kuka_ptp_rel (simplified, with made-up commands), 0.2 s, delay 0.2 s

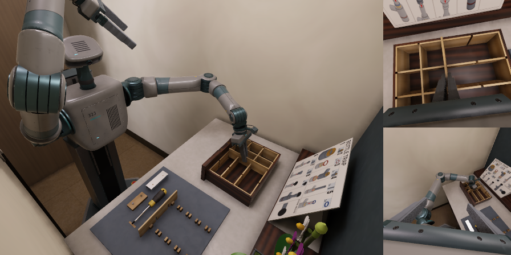R joints 129 7 -34 97 114 -99 -116, 276 91 677, 18 67 -72, 84 -48 -24, 128. L joints 91 54 -95 91 -101 68 36, 730 383 74, 34 -3 -94, -7 -100 0, 5. Torso joints 670. Base. Camera 914 -410 849, -45 66 -60, 81 58 3

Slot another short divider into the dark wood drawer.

L: PTP_REL {A1 -0.58, A2 -0.07, A3 -0.16, A4 -0.05, A5 -0.42, A6 -0.60, A7 0.20}
L: GRIP(0.3)
